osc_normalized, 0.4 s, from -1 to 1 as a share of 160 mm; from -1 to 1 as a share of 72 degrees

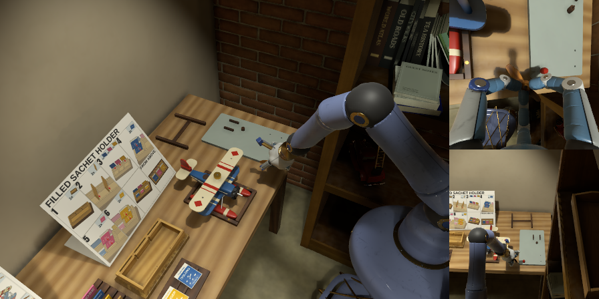R 591 -23 76, 48 -17 -86, -26 -97 5, 11, tips 0 -13 132, 15 9 132, -9 4 133. Base. Camera 121 685 1075, 48 -48 -74, -74 -67 -5

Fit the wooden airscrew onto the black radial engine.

[-0.154, 0.440, 0.006, -0.119, -0.215, 0.259, 1.00, 0.000, 0.000, 0.000, -0.003, -0.009, -0.008, 0.007, -0.006, -0.002, 0.000, 0.000, 0.000]
